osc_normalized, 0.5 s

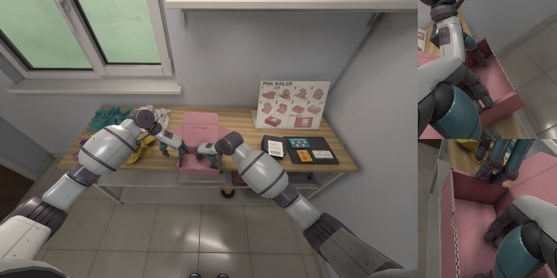R 591 24 783, 0 0 -100, 55 83 0, 58, tips 22 19 153, 29 99 155, 6 97 154. L 588 190 850, 0 8 -100, 1 100 8, 43, tips 21 -24 153, 30 -88 154, 6 -88 152. Base. Head 1 50. Camera 136 0 1515, 65 1 -76, 2 -100 0

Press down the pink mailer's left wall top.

[0.000, 0.000, 0.000, 0.000, 0.000, 0.000, 0.10, -0.001, 0.007, 0.000, 0.006, -0.015, 0.002, 0.000, 0.000, 0.000, -0.016, 0.070, 0.241, -0.176, 0.042, 0.288, 0.21, 0.000, 0.000, 0.000, 0.000, 0.000, 0.000, 0.001, -0.005, 0.006, 0.000, 0.000, 0.000, 0.000, 0.000]
